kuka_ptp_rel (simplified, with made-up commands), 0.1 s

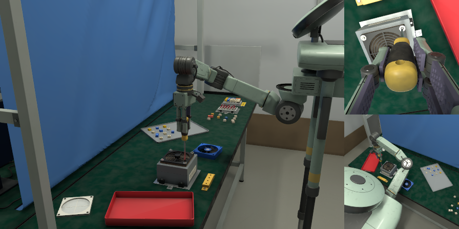R joints 9 108 -72 90 -71 107 -79, 617 321 266, 0 0 -100, 25 97 0, 30. Torso joints 605. Base. Camera 257 1463 712, 32 -89 -31, -94 -33 -2

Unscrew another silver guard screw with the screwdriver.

PTP_REL {A1 0.17, A2 0.67, A3 -0.41, A4 -0.32, A5 0.67, A6 -0.39, A7 -13.28}
GRIP(21.3)
SET_torso({t1 -2.1})
